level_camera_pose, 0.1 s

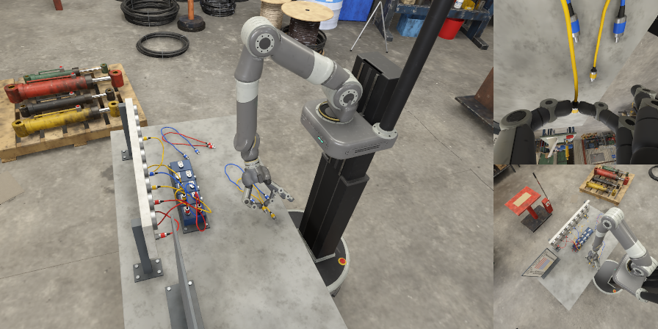R 149 1062 869, 31 84 -44, 91 -14 38, 8, tips 0 -18 158, 30 104 172, 0 14 161, -30 111 168. Base. Camera 1989, 5 69 72, 100 -8 0
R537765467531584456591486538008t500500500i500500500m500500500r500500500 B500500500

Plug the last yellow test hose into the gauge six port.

R537765467531584456591486538000t500510495i500493503m500485492r500495503
